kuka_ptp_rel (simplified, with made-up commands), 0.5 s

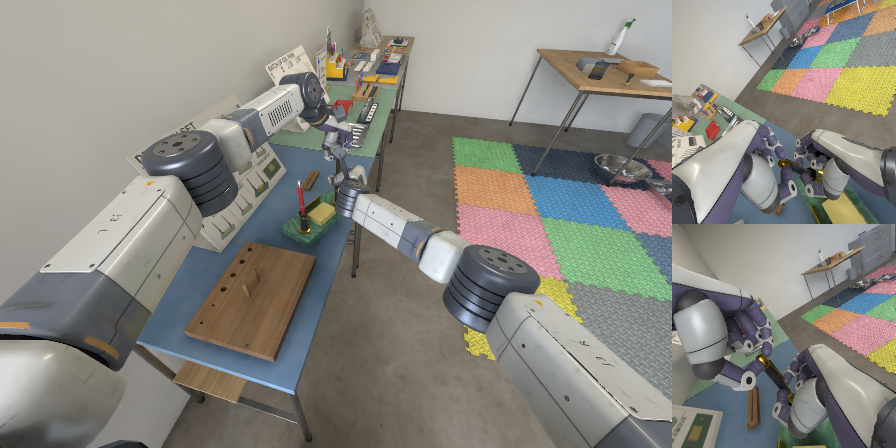R joints 70 -10 -82 38 2 -38 151, 800 154 897, 57 70 -44, 78 -63 0, 2, tips 18 34 106, 19 56 108, 7 45 62, -10 43 56, -22 41 51. L joints 90 12 -83 26 97 -59 -22, 797 150 955, -2 0 -100, -84 54 2, 5, tips 18 -32 106, 18 -60 108, 7 -44 68, -10 -40 61, -21 -40 55. Torso joints 634. Head 12 44. Camera 130 17 1350, 71 15 -69, 20 -98 0

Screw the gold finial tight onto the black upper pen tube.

R: PTP_REL {A1 0.01, A2 -0.02, A3 0.00, A4 -0.11, A5 0.03, A6 0.09, A7 0.00}
R: GRIP(0.3)
L: PTP_REL {A1 5.66, A2 0.78, A3 -18.08, A4 14.93, A5 -18.95, A6 -0.87, A7 63.61}
L: GRIP(2.0)
L: SET_thumb({thumb_x -0.1, thumb_y -5.7, thumb_z -0.2})
L: SET_index({index_x 1.2, index_y 5.1, index_z 0.0})
L: SET_middle({middle_x 0.0, middle_y 0.0, middle_z 6.4})
L: SET_ring({ring_x 0.1, ring_y 0.1, ring_z 5.2})
L: SET_little({little_x -0.2, little_y 1.0, little_z 4.0})
